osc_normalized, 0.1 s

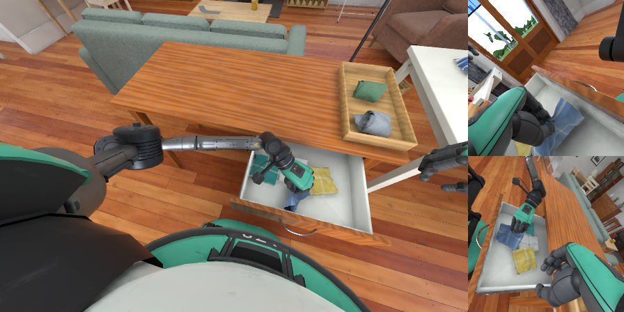R 351 -377 934, -1 -2 -100, 48 87 -2, 24, tips 15 27 124, 21 66 125, 4 66 125, -13 67 122, -28 68 109. L 324 -130 738, -3 -18 -98, 34 92 -18, 0, tips 15 -35 124, 17 -50 125, 3 -47 126, -13 -47 121, -27 -49 109. Base. Head 15 54. Camera 122 19 1277, 46 15 -87, 26 -97 -3

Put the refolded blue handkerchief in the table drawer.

[0.000, 0.000, 0.000, 0.000, 0.000, 0.000, 0.50, 0.000, 0.000, 0.000, 0.000, 0.000, 0.000, 0.000, 0.000, 0.000, 0.000, 0.000, 0.000, 0.000, 0.000, 0.000, 0.003, 0.014, -0.006, 0.000, 0.000, 0.014, 0.99, 0.000, 0.000, 0.000, 0.000, 0.000, 0.000, 0.000, 0.000, 0.000, 0.000, 0.000, 0.000, 0.000, 0.000, 0.000, 0.000, 0.000, 0.000, 0.000, 0.000]
